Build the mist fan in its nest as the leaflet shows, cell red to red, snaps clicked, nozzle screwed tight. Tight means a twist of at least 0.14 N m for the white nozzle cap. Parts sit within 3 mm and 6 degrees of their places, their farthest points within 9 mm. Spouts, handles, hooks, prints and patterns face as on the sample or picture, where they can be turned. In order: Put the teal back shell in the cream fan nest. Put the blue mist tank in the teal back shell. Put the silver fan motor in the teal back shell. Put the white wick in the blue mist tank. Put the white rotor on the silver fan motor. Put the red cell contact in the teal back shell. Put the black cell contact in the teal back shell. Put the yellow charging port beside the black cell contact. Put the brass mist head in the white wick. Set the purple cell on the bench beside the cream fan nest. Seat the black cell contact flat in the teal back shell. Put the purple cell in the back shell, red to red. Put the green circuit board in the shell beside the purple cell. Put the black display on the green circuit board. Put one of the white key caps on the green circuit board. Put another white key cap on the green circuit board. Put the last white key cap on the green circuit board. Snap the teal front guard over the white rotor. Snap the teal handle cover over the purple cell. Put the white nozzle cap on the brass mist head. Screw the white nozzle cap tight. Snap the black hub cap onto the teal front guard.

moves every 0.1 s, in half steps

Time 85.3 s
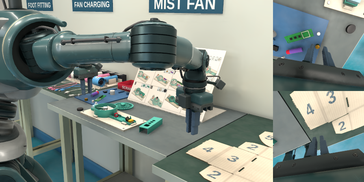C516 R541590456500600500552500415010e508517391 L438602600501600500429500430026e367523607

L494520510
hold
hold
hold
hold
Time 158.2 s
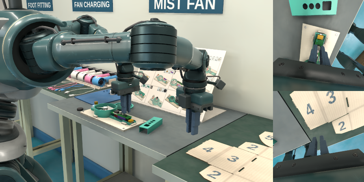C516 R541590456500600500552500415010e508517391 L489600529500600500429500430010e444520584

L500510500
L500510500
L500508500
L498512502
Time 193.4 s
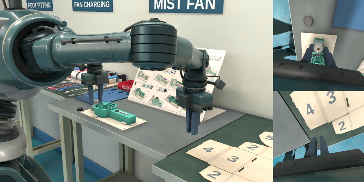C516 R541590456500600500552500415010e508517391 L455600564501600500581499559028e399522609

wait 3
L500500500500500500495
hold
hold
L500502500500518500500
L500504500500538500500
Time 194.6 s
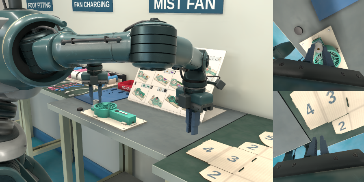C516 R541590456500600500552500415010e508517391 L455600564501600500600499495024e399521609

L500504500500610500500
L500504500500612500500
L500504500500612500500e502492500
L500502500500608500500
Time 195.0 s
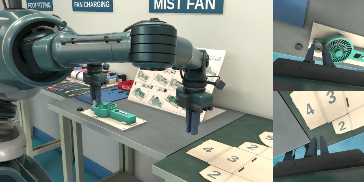C516 R541590456500600500552500415010e508517391 L455600564501600500572500431024e399520609

L500502500500582500500
L500502500500554500500
L500502500500540500500
L500502500500538500500
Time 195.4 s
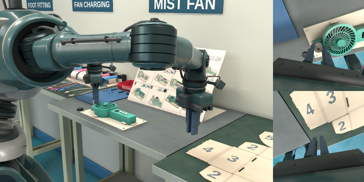C516 R541590456500600500552500415010e508517391 L455600564501600500522500402024e400519608

L500502500500536500500
L500502500500540500500e502492500
L500502500500568500500
L500502500500594500500
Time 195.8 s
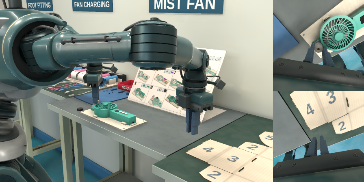C516 R541590456500600500552500415010e508517391 L455600564501600500485500401024e400518608

L500502500500608500500e504494498
L500502500500610500500
L500502500500610500500
L500502500500610500500e502492500
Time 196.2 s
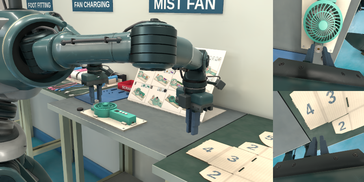C516 R541590456500600500552500415010e508517391 L455600564500600500418501442024e400517608

L500502500500612500500
L500502500500606500500
L500502500500580500500
L500502500500554500500
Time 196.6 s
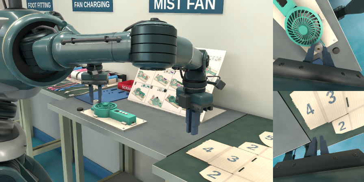C516 R541590456500600500552500415010e508517391 L455600564500600500401500512024e401516608

L500502500500540500500e504492498
L500502500500536500500
L500502500500536500500
L500502500500540500500
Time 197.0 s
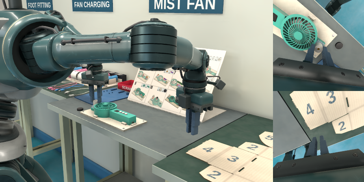C516 R541590456500600500552500415010e508517391 L455600564500600500408500540024e401515608

L500502500500566500500
L500502500500594500500
L500500500500608500500e504492498
L500500500500604500500
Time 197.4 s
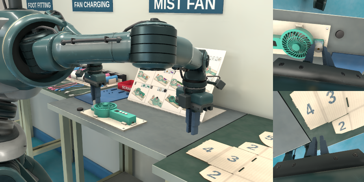C516 R541590456500600500552500415010e508517391 L455600564500600500449500586024e402515608

L500500500500580500500
L500500500500554500500
L500500500500540500500
L500500500500536500500
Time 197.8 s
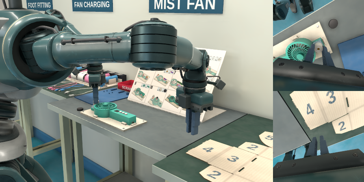C516 R541590456500600500552500415010e508517391 L455600564500600500491500600024e402514608

L500500500500536500500e500494500
L500500500500542500500
L500500500500566500500
L500500500500586500510e504494498
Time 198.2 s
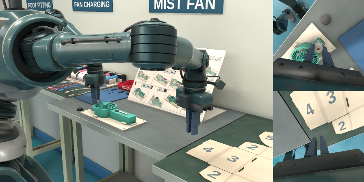C516 R541590456500600500552500415010e508517391 L455600564500600500531499595024e402514607

L500500500500562500508
hold
hold
hold
L500500500500500500500
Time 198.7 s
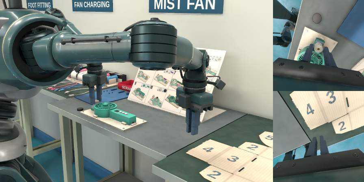C516 R541590456500600500552500415010e508517391 L455600564501600500555499583032e402513607

hold
hold
L500498500500484500500
L500496500500462500500
L500498500500432500500
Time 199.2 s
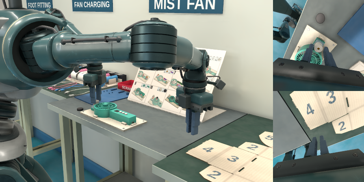C516 R541590456500600500552500415010e508517391 L455600564501600500544499590032e402513607

L500500500500404500500e500502500
L500500500500390500500
L500500500500390500500
L498500500500390500500e496504502
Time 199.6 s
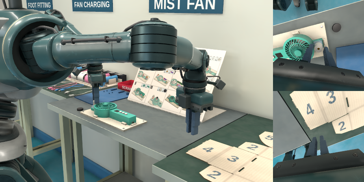C516 R541590456500600500552500415010e508517391 L455600564500600501460500592032e402514608

L500500500500390500500
L500500500500390500500
L500500500500390500500e496502502
L500500500500390498500
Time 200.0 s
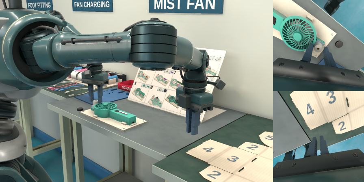C516 R541590456500600500552500415010e508517391 L455600564500600501406500533032e401515608

L500500500500390500500
L500500500500390500500e500504500
L502500500500390500500
L500500498500390500500
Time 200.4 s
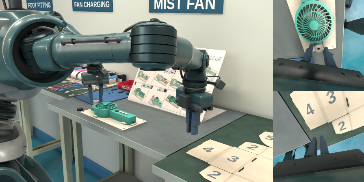C516 R541590456500600500552500415010e508518391 L455600564500600500412500453032e401516608

L500500500500388500500e500504500
L500500500500390500500
L500500500500388498500
L500500500500388500500e496504502
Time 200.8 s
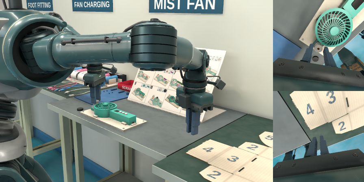C516 R541590456500600500552500415010e508517391 L455600564501600500465501406032e400518608

L500500500500388500500
L500500500500390500500
L498500500500390500500e498504500
L500500500500388500500
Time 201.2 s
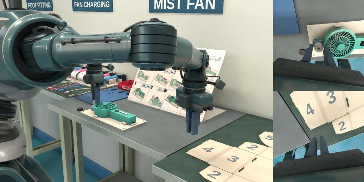C516 R541590456500600500552500415010e508517391 L455600564500600500554500416032e400519608

L500500500500388500500
L500500500500390500500e500502500
L500500500500390500500
L500500500500390500500
